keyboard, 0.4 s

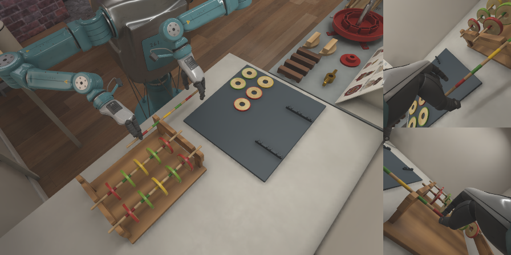R -216 634 402, 30 91 -30, 64 -42 -64, 0, tips 16 36 124, 17 54 125, 6 45 66. L -33 634 582, -1 100 0, -71 0 70, 39, tips 15 -9 125, 15 -84 126, 7 -43 72. Base. Camera 742, -6 83 56, 100 7 0

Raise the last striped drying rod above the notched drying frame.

L> z13 thumb 0 1 0 index 0 -3 0
